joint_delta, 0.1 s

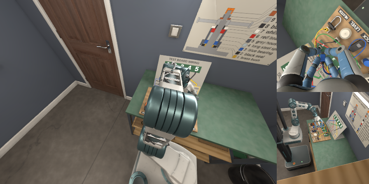R joints -73 72 -5 122 34 39 -116, 459 11 197, 29 -43 -86, 7 90 -43, 25, tips 0 -21 157, 21 0 158, 0 23 157, -22 0 158. Torso joints 560. Base. Head 20 52. Camera 11 188 705, 58 21 -79, 33 -94 0

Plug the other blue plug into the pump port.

R469480485496460547672485t500500500i500500500m500490496r510500496 B500500500
